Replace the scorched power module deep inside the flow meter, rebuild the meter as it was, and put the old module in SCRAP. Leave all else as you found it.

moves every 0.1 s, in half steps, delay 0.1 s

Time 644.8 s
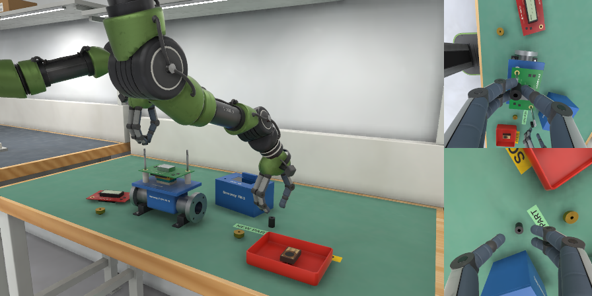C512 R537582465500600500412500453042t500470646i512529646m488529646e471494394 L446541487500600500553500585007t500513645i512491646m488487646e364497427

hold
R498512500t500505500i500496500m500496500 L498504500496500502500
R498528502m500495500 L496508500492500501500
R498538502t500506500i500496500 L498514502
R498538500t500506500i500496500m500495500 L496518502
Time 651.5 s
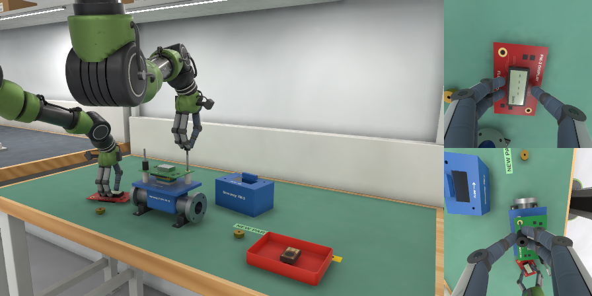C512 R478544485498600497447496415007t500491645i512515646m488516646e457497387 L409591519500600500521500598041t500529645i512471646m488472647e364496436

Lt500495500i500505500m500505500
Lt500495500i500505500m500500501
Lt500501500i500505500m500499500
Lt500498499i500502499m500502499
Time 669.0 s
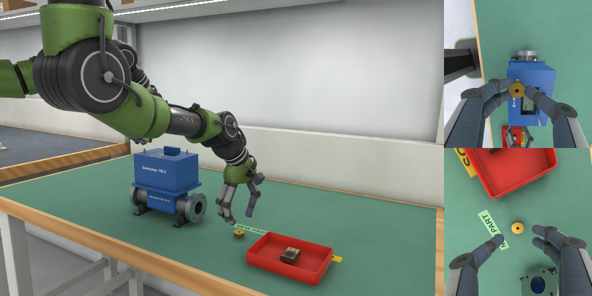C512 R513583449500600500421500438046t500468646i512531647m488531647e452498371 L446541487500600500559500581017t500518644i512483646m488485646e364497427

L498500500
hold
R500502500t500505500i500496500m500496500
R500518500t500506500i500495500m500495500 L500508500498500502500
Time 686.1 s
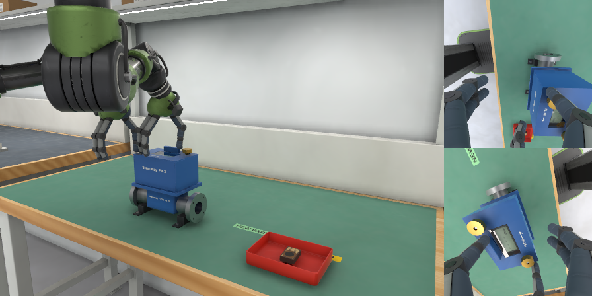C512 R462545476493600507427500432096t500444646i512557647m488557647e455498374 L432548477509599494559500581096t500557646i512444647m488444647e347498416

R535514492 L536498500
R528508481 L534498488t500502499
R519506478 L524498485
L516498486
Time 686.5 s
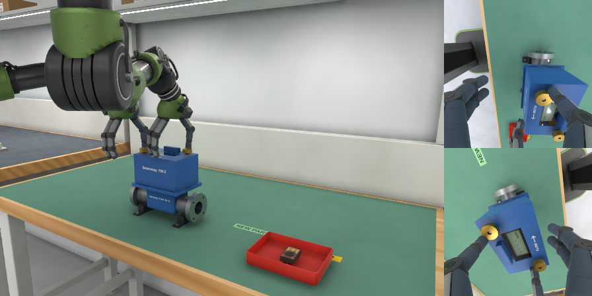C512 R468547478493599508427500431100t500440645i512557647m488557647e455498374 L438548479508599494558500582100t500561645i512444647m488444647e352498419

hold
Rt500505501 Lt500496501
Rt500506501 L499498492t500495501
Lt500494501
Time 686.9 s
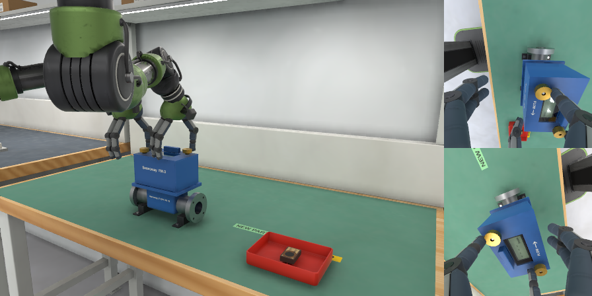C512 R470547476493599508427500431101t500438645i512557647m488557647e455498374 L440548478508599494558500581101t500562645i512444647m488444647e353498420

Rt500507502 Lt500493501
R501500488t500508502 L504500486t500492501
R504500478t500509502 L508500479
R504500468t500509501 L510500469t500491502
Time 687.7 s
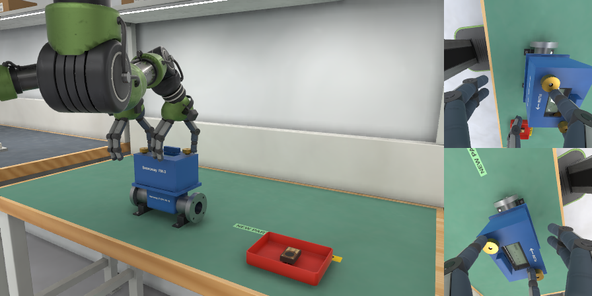C512 R471547471493599508427500432099t500441645i512557647m488557647e454498369 L442548474508599494559500581098t500559645i512444647m488444647e351498419

R446494498 L447502486
R454490519t500497500 L452500511t500502499
R470486537t500493500 L462502530t500506499
R493486547 L485500543t500506499
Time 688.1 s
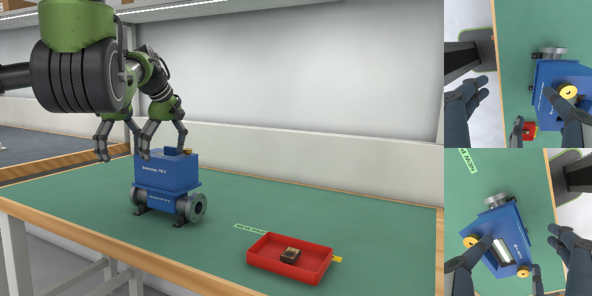C512 R463546470493599508427500432090t500449646i512557647m488557647e455498368 L434548470509599494559500581090t500551646i512444647m488444647e345497415

R513492546t500496499 L503500545
R529504531 L522498535t500502500
R537514512 L534498520
R537516494 L536498502t500502500
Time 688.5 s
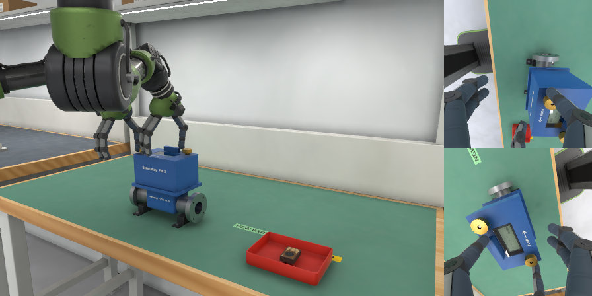C512 R464546478493599507427500432097t500443645i512557647m488557647e455498376 L434548479508599494559500581095t500556646i512444647m488444647e350498418

R532510482 L533498490
R525504473 L531498479
R520502466 L527498475
R512500461t500504501 L519496470
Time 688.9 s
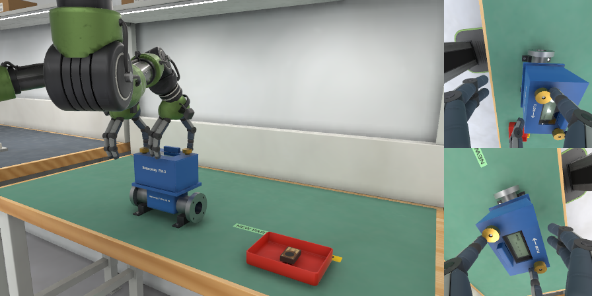C512 R469547477493599508427500431100t500439645i512557647m488557647e455498374 L438548479508599494558500581100t500561645i512444647m488444647e352498419

R501500460 L512496465t500495501
R486500460t500507502 L501486460t500494501
R472498467t500508502 L491476459t500493501
R458498479t500509502 L471474469t500493501
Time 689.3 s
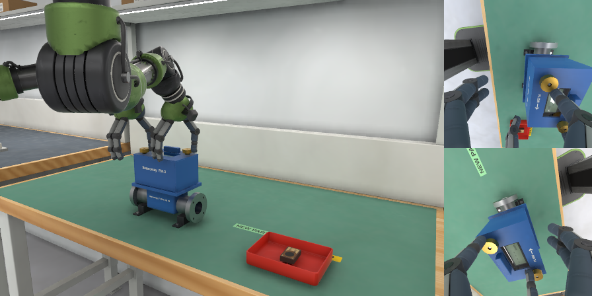C512 R470547470493599508427500432101t500438645i512557647m488557647e454498367 L442547473508599494559500581099t500560645i512444647m488444647e351498419

R448494496t500508501 L455478487t500497500
R452490519 L448490512t500501500
R465484538t500500499 L452498533t500502500
R489484547t500496500 L471506545
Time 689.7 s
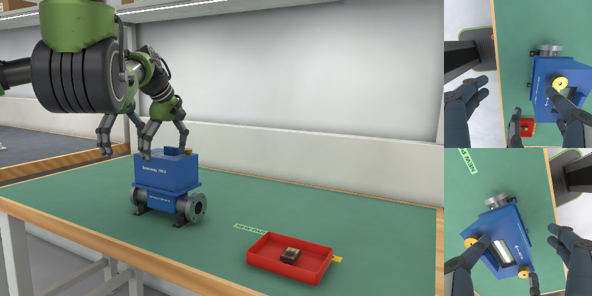C512 R463547470493599508427500432093t500447646i512557647m488557647e455498368 L436543471508599494559500581094t500555646i512444647m488444647e347498416

R511490546t500496500 L495514546
R527504531t500497500 L518520534t500501500
R539514514 L532522516
R537516494 L534518498
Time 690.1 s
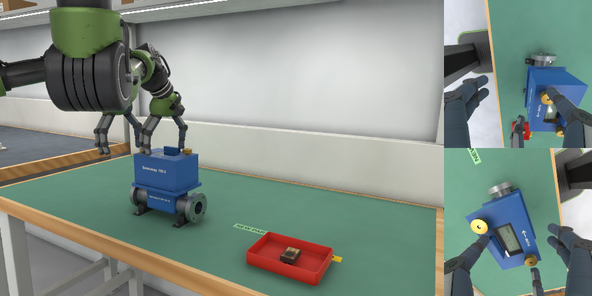C512 R464546478493599507427500432097t500443646i512557647m488557647e455498376 L434546479508599494559500581096t500557646i512444647m488444647e350498418

R530510481 L534508486
R523504472 L529502479
R519502470t500501500 L525500475
R514500465t500504500 L518498470t500496500
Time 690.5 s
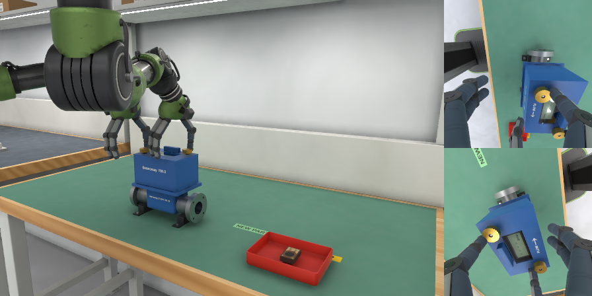C512 R469547477493599508427500431100t500439645i512557647m488557647e455498374 L439548479508599494558500581100t500561645i512444647m488444647e352498419

R508498463 L512496465t500494500
R497488459t500507501 L503488460t500493501
R484476460t500507501 L491478459t500492501
R466472476t500507501 L471472471t500494501
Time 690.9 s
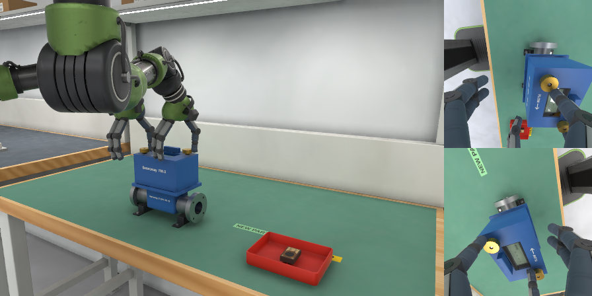C512 R471546471493599508427500432098t500441645i512557647m488557647e454498368 L442547473508599494559500581098t500559645i512444647m488444647e351498419

R454476497t500502501 L455476487t500497501
R451488523t500498500 L448488512t500502500
R459496542 L452498531
R480508548 L473508545
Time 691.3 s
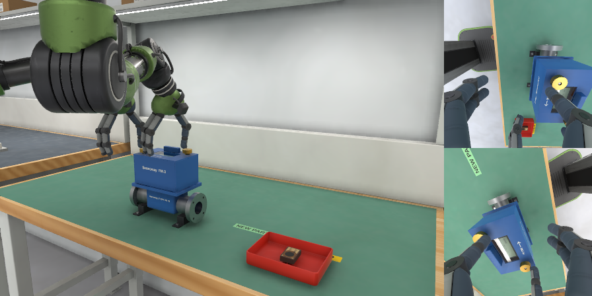C512 R463543471493599508427500432096t500444646i512557647m488557647e455498370 L435543472509599494559500581094t500556646i512444647m488444647e346497416

R503514547 L495514548
R523520529 L518520534t500501500
R535522510 L532522516
R537518490 L534518498
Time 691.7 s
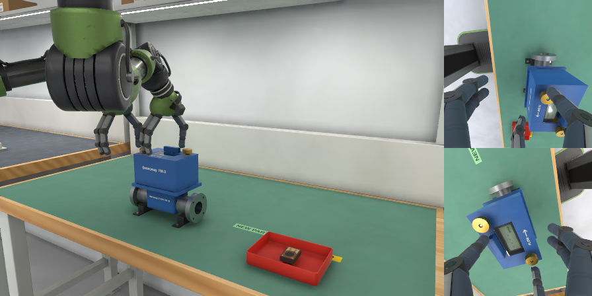C512 R463545478493599507427500432097t500443646i512557647m488557647e455498376 L433545479509599494559500581096t500557646i512444647m488444647e349498417

R530508481 L532508485
R521504478 L524504483
hold
Lt500496501
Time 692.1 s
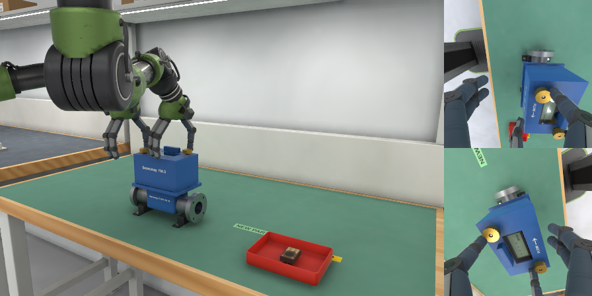C512 R469547477493599508427500431100t500439645i512557647m488557647e455498374 L439548479508599494558500581100t500561645i512444647m488444647e352498420

Rt500505501 L503498490t500495501
Lt500494501
Rt500506501 Lt500493501
Rt500507501 Lt500492501
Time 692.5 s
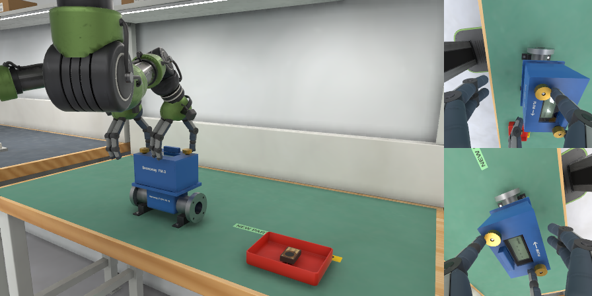C512 R470547477493599508427500431101t500439645i512557647m488557647e455498374 L440548479508599494558500581100t500561645i512444647m488444647e352498420

Rt500508501
R499498490t500508501 L499498490t500492501
R504498484t500509502 L504498484t500491501
R507498477 L509498477
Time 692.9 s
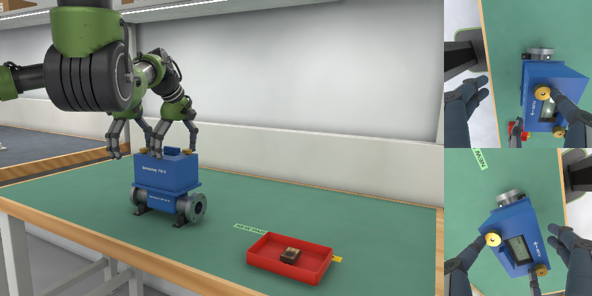C512 R470547477493599508427500431100t500439645i512557647m488557647e455498374 L440548479508599494558500581099t500560645i512444647m488444647e353498420

R506498468t500510502 L512498467t500490501
R498492462t500510501 L506492460
R489482456t500510501 L495482455t500489502
R474472463 L480474460
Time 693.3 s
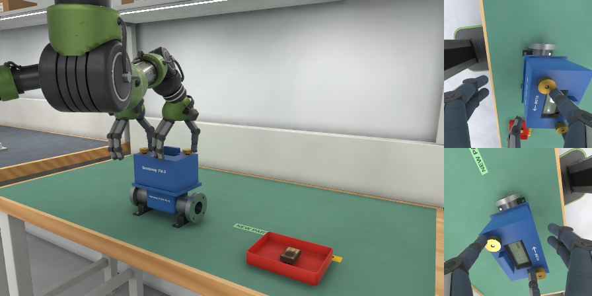C512 R471547473493599508427500432099t500441646i512557647m488557647e454498370 L442547475509599494558500581099t500560645i512444647m488444647e352498420

R458472483 L461474475
R451480511t500498500 L450482500t500502500
R454494535t500494500 L449494524t500506499
R469504547t500494499 L461504540t500507499
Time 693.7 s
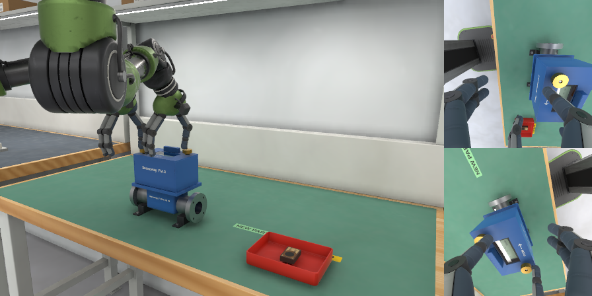C512 R466543469493599508427500432091t500449646i512557647m488557647e454498367 L437543470509599494559500581089t500550647i512444647m488444647e347498417

R493512547t500496499 L485510547
R516516540 L507516541
R530520519 L527520525
R536520500 L533520508
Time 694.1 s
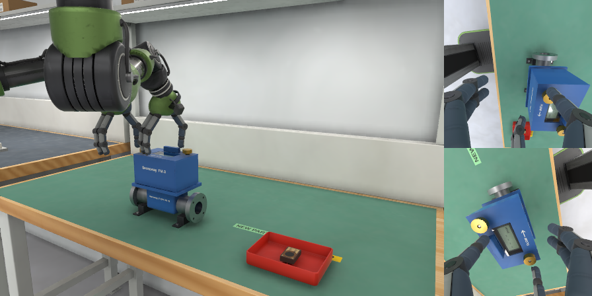C512 R463545478493599507427500432097t500443646i512557647m488557647e455498375 L433545478509599494559500581096t500557646i512444647m488444647e348498416

R532514483 L533514492
R527506477 L528506483
R521504470
R520502466
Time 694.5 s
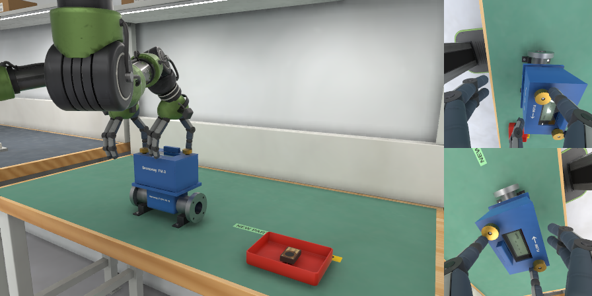C512 R468547478493599508428501431100t500440645i512557647m488557647e455498374 L438548479509599494558500581100t500561645i512444647m488444647e352498419

R515502459 Lt500496500
R504494460t500506502 Lt500495501
R491482457t500508502 Lt500494501
R476472467t500507502 Lt500493501
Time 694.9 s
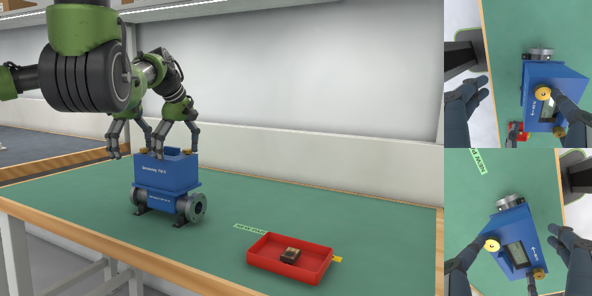C512 R471547472493599508427500432100t500439645i512557647m488557647e454498369 L440548478508600494558500581101t500562645i512444647m488444647e352498419

R460474483t500507501 Lt500492501
R453480509t500501500 Lt500491501
R456492529t500498499 Lt500490501
R469500543t500497499 Lt500489501
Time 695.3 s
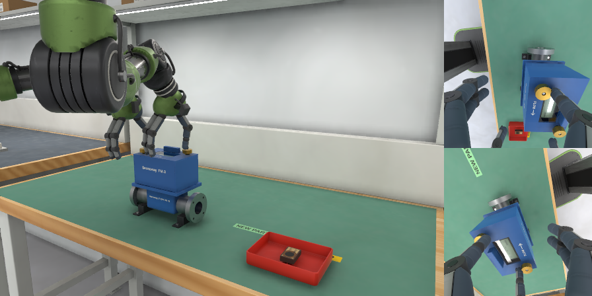C512 R464543470493599508427500432094t500445646i512557647m488557647e455498369 L439548479508599494558500581100t500562645i512444647m488444647e353498420

R491510545 Lt500489501
R512516538 Lt500489502
R528520519 Lt500489502
R536520500 Lt500489502
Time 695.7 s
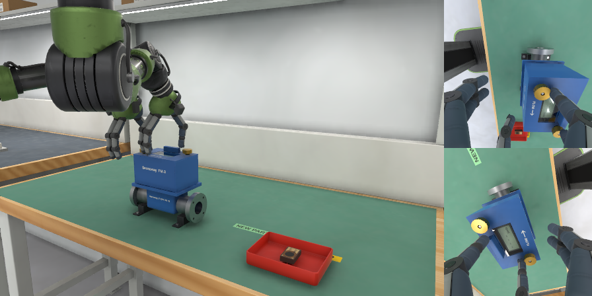C512 R463545477493599507427500432097t500443645i512557647m488557647e455498375 L440548479508599494558500581099t500560645i512444647m488444647e353498420

R534512486 Lt500488502
R527506479
R514502479 Lt500488501
Lt500488501
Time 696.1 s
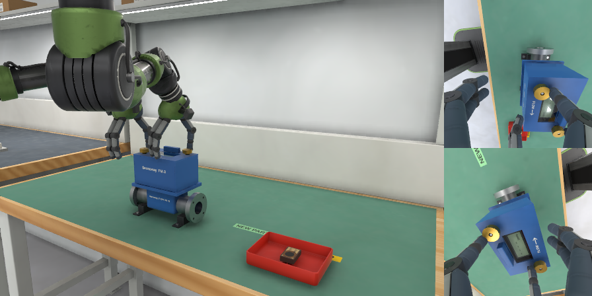C512 R468547478493599508427500431099t500440645i512557647m488557647e455498375 L440548479509599494558500581098t500559645i512444647m488444647e353498420

Rt500504501 Lt500488501
Rt500505501 Lt500488501
Rt500506502 Lt500487501
R497490494t500507502 L495492489
R497472494t500508502 L495474487
